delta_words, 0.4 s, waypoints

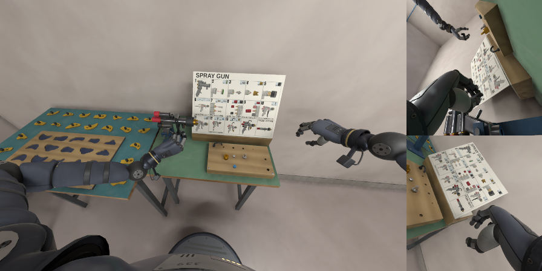R 419 422 369, 4 91 41, -51 -33 79, 30, tips 15 24 125, 24 69 126, 6 69 125, -10 40 66, -22 39 60. L -107 446 413, 17 -2 99, -96 22 17, 2, tips 15 -37 124, 23 -54 125, 7 -55 125, -10 -42 56, -22 -42 51. Base. Camera 1394, 0 74 67, 100 0 0

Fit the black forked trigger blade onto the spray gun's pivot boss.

R open 1t500500500i499501500m500500500r500500500l500500500 L up 5 tipaway 0 close 2t502480492i498509497m498510495r500499500l501500500 B500500500
